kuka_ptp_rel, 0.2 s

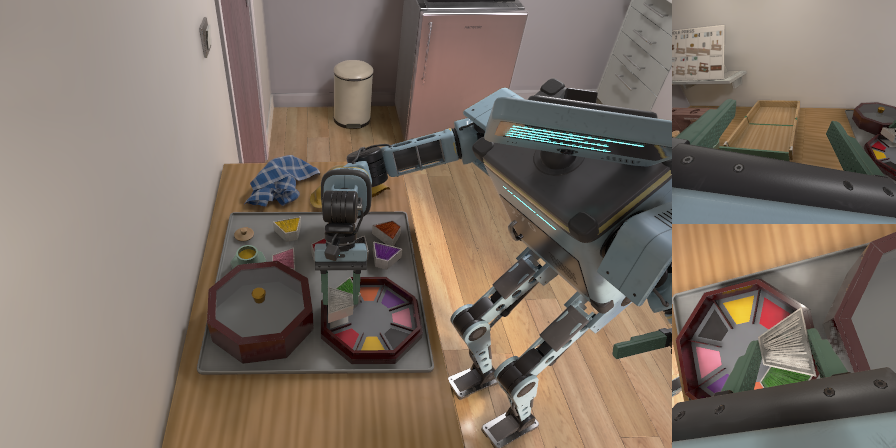R joints 105 25 -59 87 -104 83 -9, 616 -62 91, 21 42 -88, 90 -44 0, 56. L joints 35 63 57 129 -96 68 -7, 430 453 388, 97 -25 -7, -26 -92 -30, 110. Torso joints 323. Base. Camera 954 577 970, -34 -66 -67, -89 45 0

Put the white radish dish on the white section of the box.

R: PTP_REL {A1 -1.01, A2 0.21, A3 -0.38, A4 0.07, A5 -0.61, A6 -0.96, A7 -0.36}
R: GRIP(50.6)
